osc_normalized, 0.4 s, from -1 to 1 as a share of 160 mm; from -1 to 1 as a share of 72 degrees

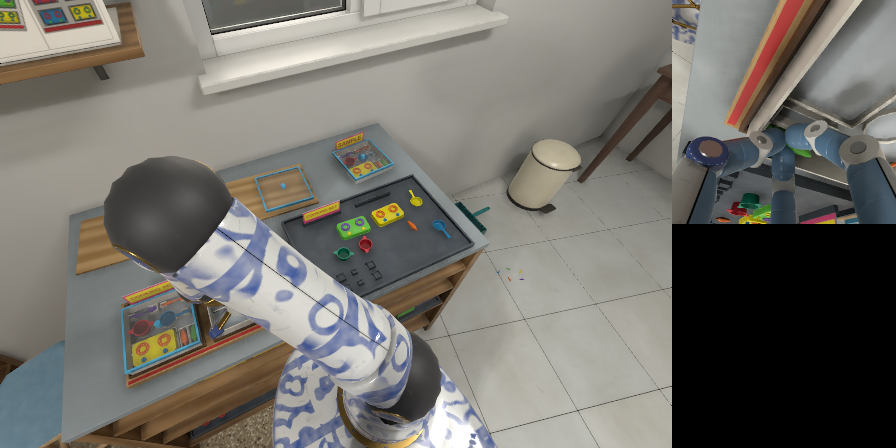R 371 128 46, 11 -36 -93, 99 -1 12, 3, tips 0 -7 145, 10 4 145, -9 5 145. Base. Camera 7 118 781, 55 -27 -79, -44 -90 0

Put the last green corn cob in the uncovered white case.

[-0.001, 0.004, 0.002, 0.000, 0.000, 0.000, 0.80, 0.000, -0.044, 0.015, 0.038, 0.024, 0.017, -0.046, 0.026, 0.018, 0.000, 0.000, 0.000]
